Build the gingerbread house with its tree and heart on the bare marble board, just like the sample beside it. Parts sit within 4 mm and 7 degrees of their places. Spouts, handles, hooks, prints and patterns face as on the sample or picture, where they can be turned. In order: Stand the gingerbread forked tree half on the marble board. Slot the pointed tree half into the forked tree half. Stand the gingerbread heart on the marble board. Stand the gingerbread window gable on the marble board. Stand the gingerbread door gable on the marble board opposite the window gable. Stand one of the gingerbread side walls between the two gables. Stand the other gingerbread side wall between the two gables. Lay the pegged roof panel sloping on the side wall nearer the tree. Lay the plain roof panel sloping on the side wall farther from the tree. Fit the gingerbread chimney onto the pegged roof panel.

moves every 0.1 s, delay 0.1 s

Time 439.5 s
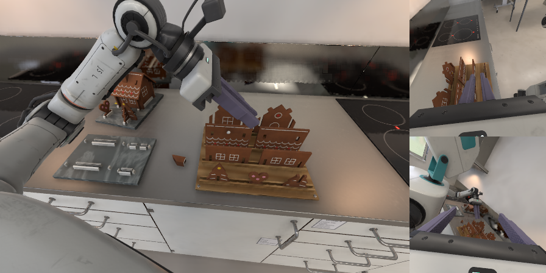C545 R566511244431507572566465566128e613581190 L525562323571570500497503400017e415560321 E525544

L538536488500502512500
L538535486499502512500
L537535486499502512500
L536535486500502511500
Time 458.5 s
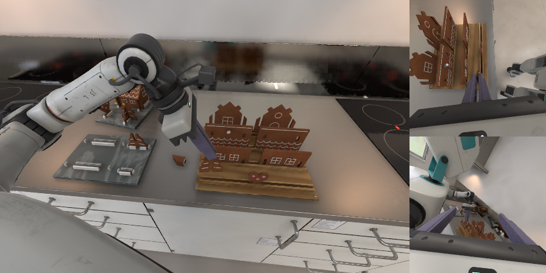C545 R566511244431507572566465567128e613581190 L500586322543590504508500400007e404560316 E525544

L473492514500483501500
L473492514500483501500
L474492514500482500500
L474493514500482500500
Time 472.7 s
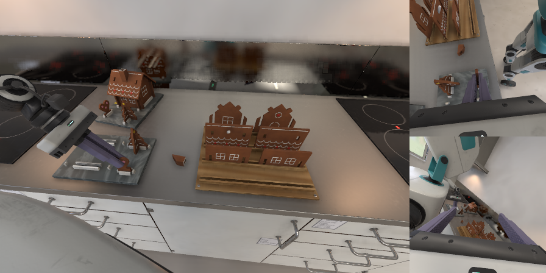C545 R566510244431507572566465566128e613581189 L436601325557582496492501400007e367516266 E525544

L500506500
L500504500
hold
hold
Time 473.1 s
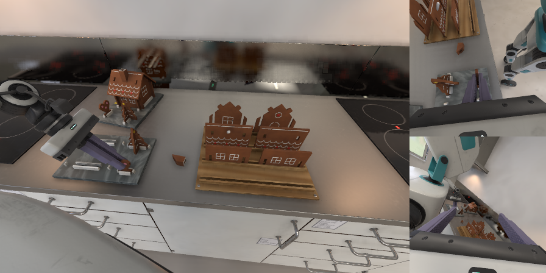C545 R566510244431507572566465566128e613581189 L436603325557582496493501400007e367517267 E525544

hold
L500501500500500500510
hold
hold
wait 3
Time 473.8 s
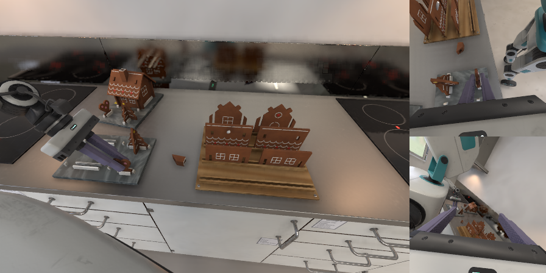C545 R566510244431507572566465566128e613581189 L436604325557582496493501400017e367517267 E525544

L498497500
L495492500
L490484501
L484477502
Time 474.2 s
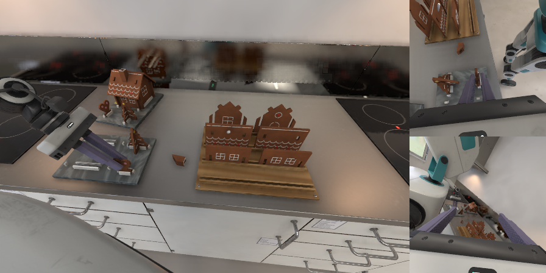C545 R566510244431507572566465566128e613581189 L435601325557582496492501400017e367516266 E525544

L488474505
L500477510
L517481515
L532484521
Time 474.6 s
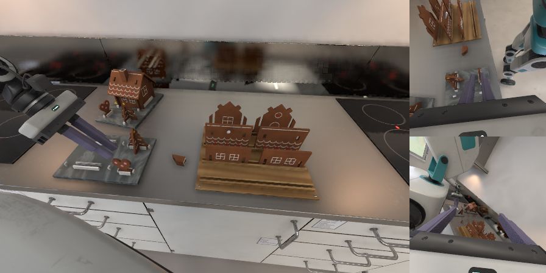C544 R566510244431507572566465566128e613581190 L433591328557582496493501400017e367514263 E525544

L541485524
L543485526
L544485527500500500500
L545485527
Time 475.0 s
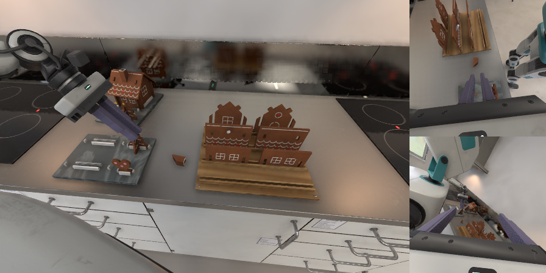C545 R566510244431507572566465566128e613581190 L450584339556582495492500400017e368524278 E525544

L545484528e531560553
L545484528e541547551
L546483527e547532547
L546485526
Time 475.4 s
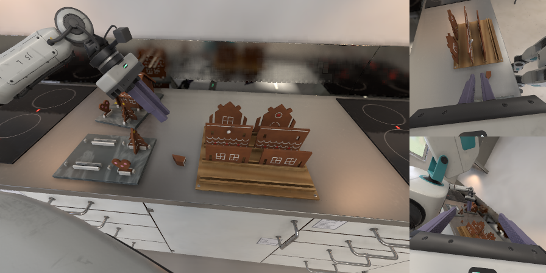C545 R566510244431507572566465566128e613581189 L470577351556582495492500400017e382548301 E525544

L546485526
L545485526500499500500
L545485526
L545487526
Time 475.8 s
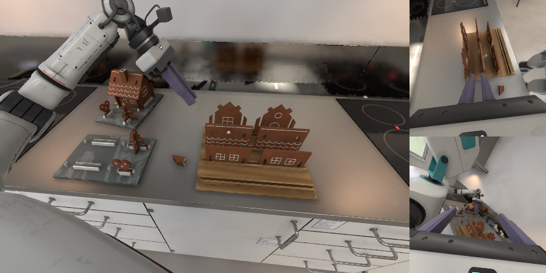C545 R566511244431507572566465566128e613581190 L489570363556583495492499400017e404553318 E525544

L541491524
L533496520
L523504514
L513515507
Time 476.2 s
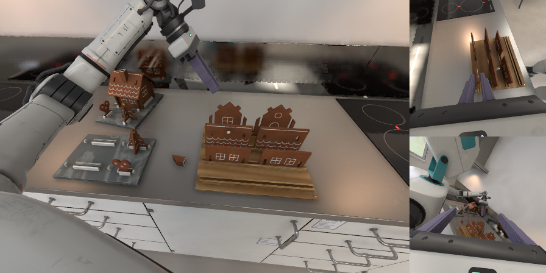C545 R566511244431507572566465566128e613581190 L506567372556583495492499400017e424549326 E525544

L507520502
L506518500
L505511500
L504507499
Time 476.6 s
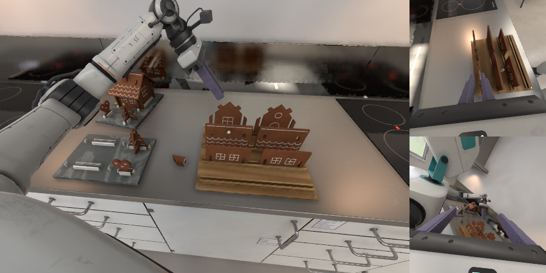C545 R566511244431507572566465566128e613581190 L509574373556583495493500400017e426551326 E525544

hold
hold
L500500500
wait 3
L504504499500501500500
L509510499
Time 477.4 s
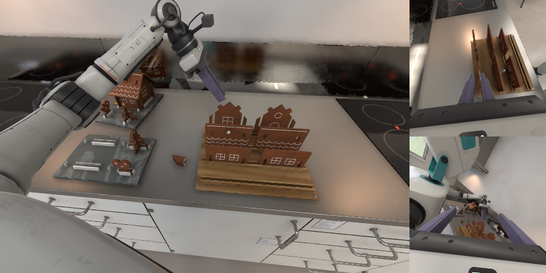C545 R566511244431507572566465566128e613581190 L510576373556583496493500400017e426552326 E525544

L514518498
L516522498
L514520498
L510514499
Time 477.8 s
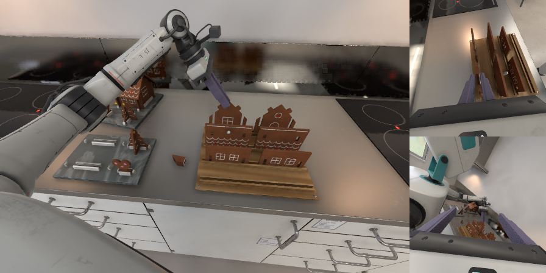C545 R566511244431507572566465566128e613581190 L515583372556583495492500400017e429555326 E525544

L506509500
L503505500
L501502500
hold
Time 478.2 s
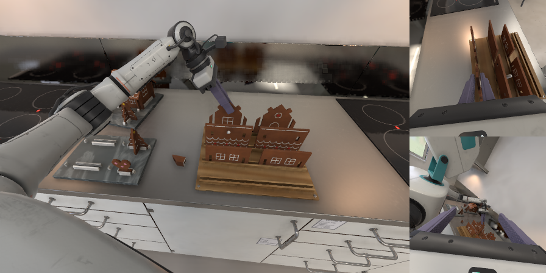C545 R566511244431507572566465566128e613581190 L519587372556583495492500400017e431557326 E525544

L500500500500500500491
hold
hold
hold
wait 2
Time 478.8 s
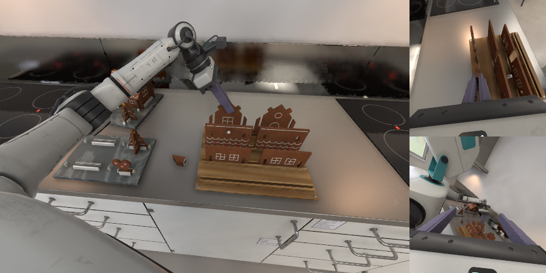C545 R566511244431507572566465566128e613581190 L519587372556583495492500400007e431557326 E525544

L500499500
L500494500
L500488500
L498483500
L493481499
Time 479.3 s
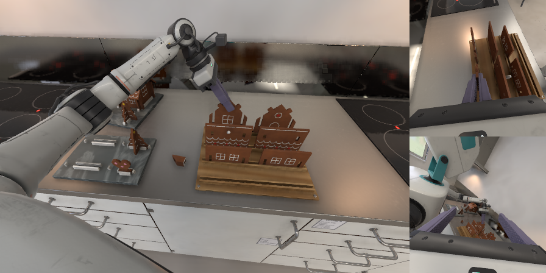C545 R566511244431507572566465566128e613581190 L519585372556583495492500400007e431556326 E525544

L481484497
L468489495
L457491495
L452490494
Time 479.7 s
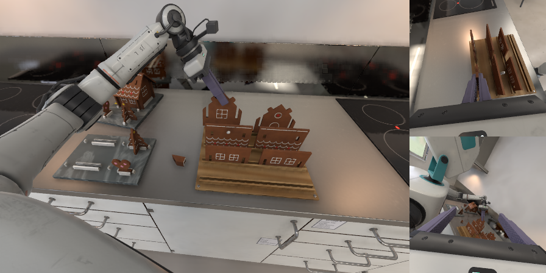C545 R566511244431507572566465567128e613581190 L510578371556583495492500400007e425554326 E525544

L450490492
L450491492
L450491493
L450490493
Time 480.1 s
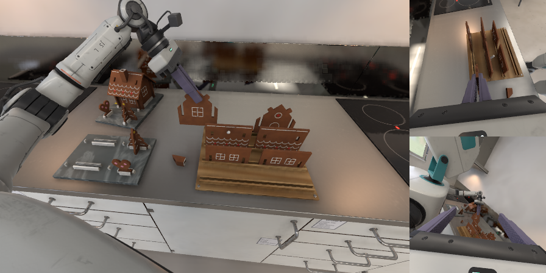C545 R566511244431507572566465567128e613581190 L489574368556582496492500400007e408553320 E525544

L450490492
L450490493
L450491493
L450490493500500500500
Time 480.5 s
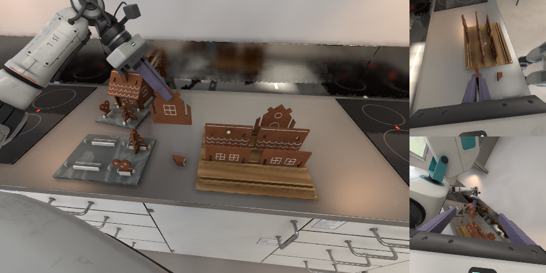C545 R566511244431507572566465567128e613581190 L467570364557582495492500400007e393550312 E525544

L450490492
L450491492
L450491493
L450491493
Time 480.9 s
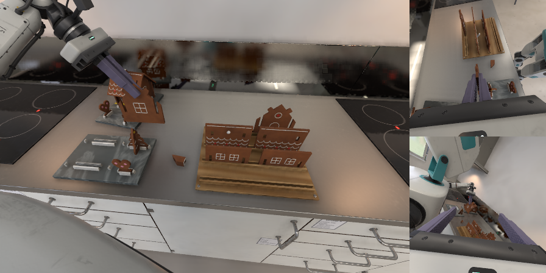C545 R566511244431507572566465567128e613581190 L444565361557582496492500400007e382545302 E525544

L450491493
L450494493
L451498493
L455503493
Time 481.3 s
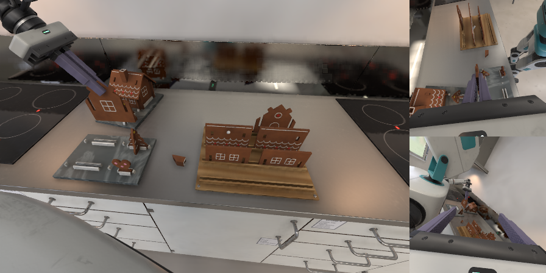C545 R566511244431507572566465566128e613581190 L422562358557582496492500400007e375539294 E525544

L467511495
L481519497
L492528499
L498532500
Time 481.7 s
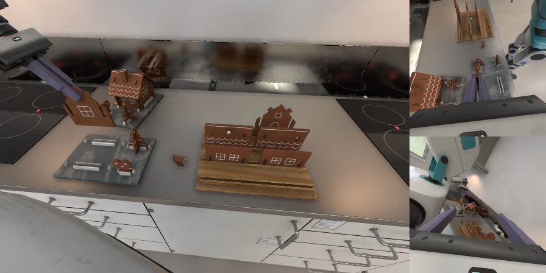C545 R566511244431507572566465566128e613581190 L408566355557582495492500400007e372535287 E525544

L500527500
L500518500
L500509500
L500504500
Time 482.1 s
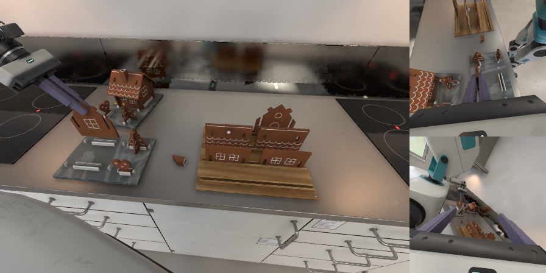C545 R566511244431507572566465567128e613581190 L407577355557582495492500400007e370532284 E525544

L500502500
hold
hold
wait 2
L501505499
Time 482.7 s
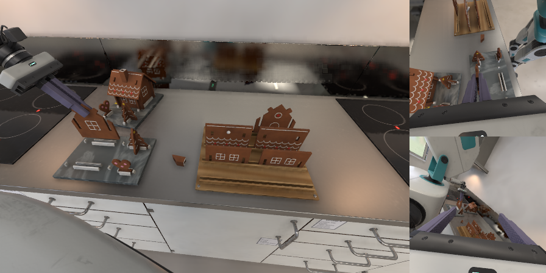C545 R566511244431507572566465566128e613581190 L407579355557582495492500400007e370532284 E525544

L501510499
L501511499
L500511500500499499500
L500510500
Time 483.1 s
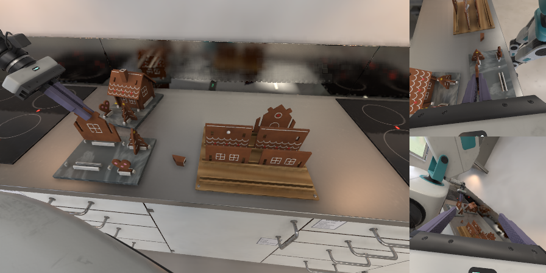C545 R566511244431507572566465566128e613581190 L407582355557582495492500400007e370531283 E525544

L500508500500500500500
L500506499
L500504500
hold
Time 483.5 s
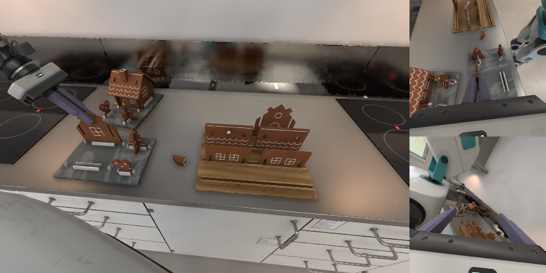C545 R566511244431507572566465566128e613581190 L407586355557582496493500400007e370531283 E525544

hold
hold
hold
hold
L499501500500500500510
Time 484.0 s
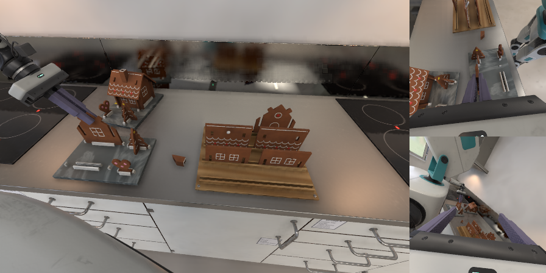C545 R566511244431507572566465566128e613581190 L407586355557582496493500400007e370531283 E525544

hold
hold
hold
L500498500
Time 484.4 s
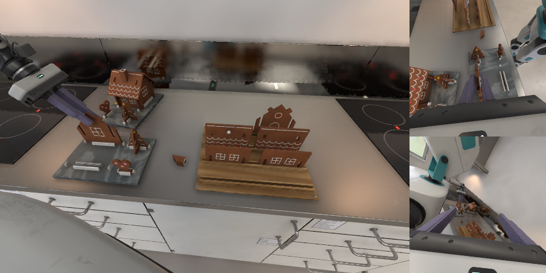C545 R566511244431507572566465566128e613581190 L407586355557582496493500400017e370531283 E525544

L497494500
L492488500
L485479501
L482472502
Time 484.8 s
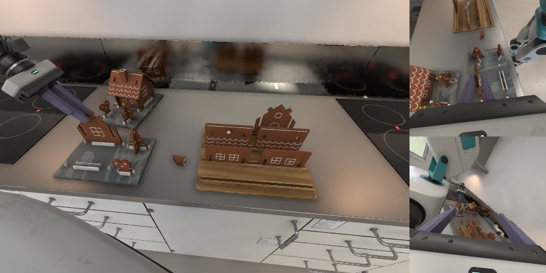C545 R566511244431507572566465566128e613581190 L405582355557582496493500400017e370531283 E525544

L486470502
L494473501
L508481501
L522489502
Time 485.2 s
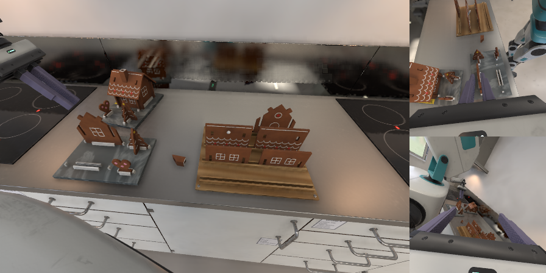C545 R566511244431507572566465566128e613581190 L400570356558582496493500400017e371534286 E525544

L537494503
L546497504
L551498505
L552499505
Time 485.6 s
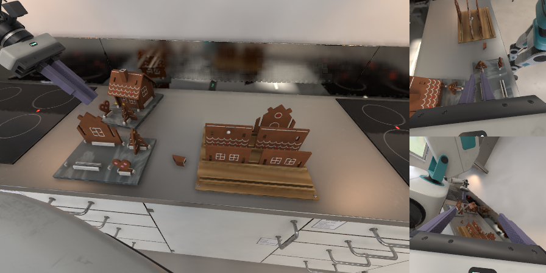C545 R566511244431507572566465566128e613581190 L417568357557582496492500400017e372536289 E525544

L552500505
L552501505
L552501505
L552502504
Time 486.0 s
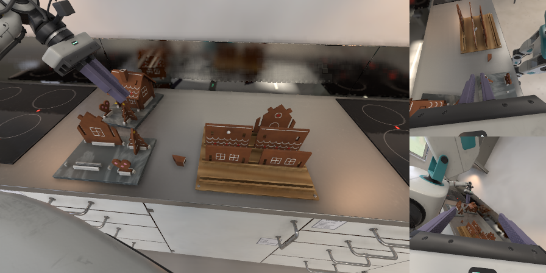C545 R566511244431507572566465566128e613581190 L440568360557582496492500400017e378543297 E525544

L552502504
L552501505
L552501505
L552502504500500500500
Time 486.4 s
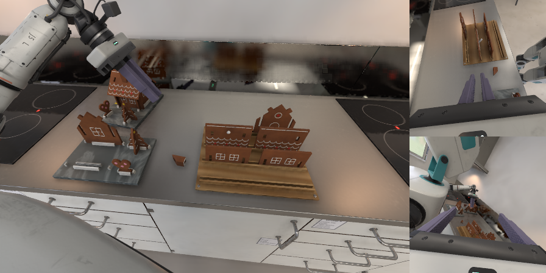C545 R566511244431507572566465566128e613581190 L463569362557582496492500400017e388550308 E525544

L552501504
L552501505
L552502505
L551502504
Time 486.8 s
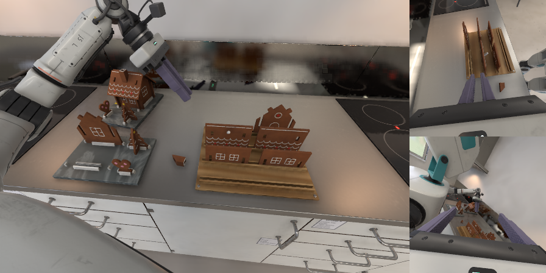C545 R566511244431507572566465566128e613581190 L486569364556583495492500400017e403553318 E525544

L551501505
L552501505
L552501504
L552501504
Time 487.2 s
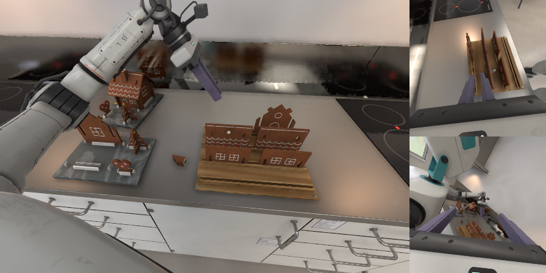C545 R566511244431507572566465566128e613581190 L509570366556583495492500400017e421552325 E525544

L552502505
L552502505
L552502504500500500500
L550502504
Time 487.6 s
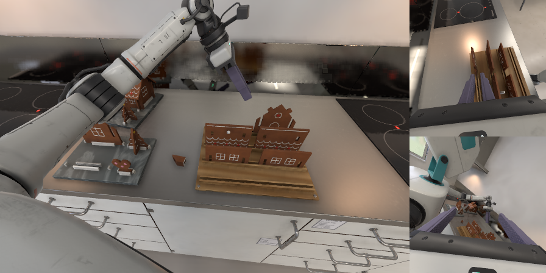C545 R566511244431507572566465566128e613581190 L532571368556583495492499400017e440549328 E525544

L545504504
L536507503
L523509502
L512508501
